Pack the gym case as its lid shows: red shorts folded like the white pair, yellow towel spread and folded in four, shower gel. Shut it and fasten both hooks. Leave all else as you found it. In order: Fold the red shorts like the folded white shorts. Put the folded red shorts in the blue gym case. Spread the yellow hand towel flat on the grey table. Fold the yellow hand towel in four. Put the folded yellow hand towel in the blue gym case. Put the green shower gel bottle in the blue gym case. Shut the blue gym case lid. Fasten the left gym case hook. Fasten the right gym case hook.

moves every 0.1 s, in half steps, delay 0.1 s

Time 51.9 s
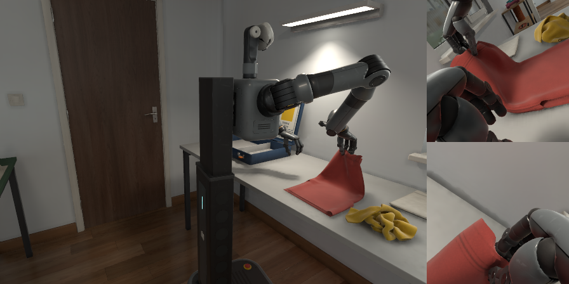C515 R670596562504600502590495544002t516542621i525560625m506561625r487555621e638498475 L615609598515596475422527556030t517476624i526430625m506430625r485430621e525519655

hold
hold
Rr500499499
R498498500
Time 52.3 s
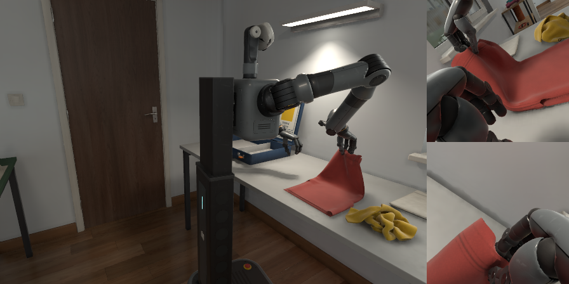C515 R671597562504600502590496544002t516542621i525560625m506561625r487554622e638498476 L615610598515596475422527556030t517476624i526430625m506430625r485430621e525519655

R496496498
L498500498
L498500498
hold
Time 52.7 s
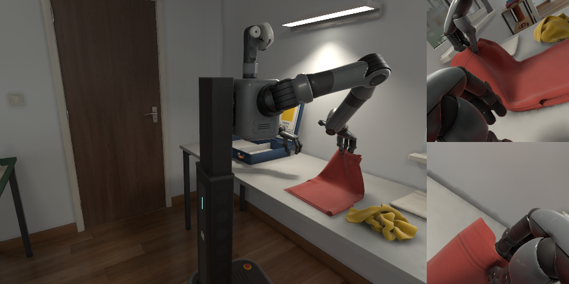C515 R670596562504600502590496544002t516542621i525560625m506561625r487554621e638497475 L614610598515596475422527556030t517476624i526430625m506430625r485430621e525519655

hold
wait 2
B498500500
B489500500
B475500500
